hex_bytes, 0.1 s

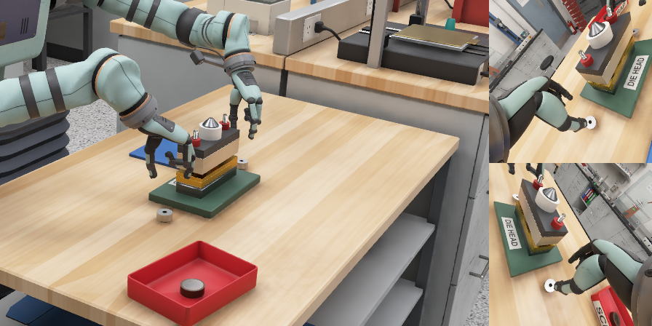R -84 532 1242, 1 100 9, 100 -2 8, 28, tips 12 11 105, 12 68 105, 5 37 63. L 38 532 1485, -6 100 -7, -61 2 80, 28, tips 13 -11 105, 13 -68 105, 5 -36 63. Base. Camera 619, 3 38 93, 100 -8 0

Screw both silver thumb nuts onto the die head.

7E27E985481B7BB7ACA1D8008008008008008008008008007E780E8547F37B1838A2B800800800800800800800800800800800800
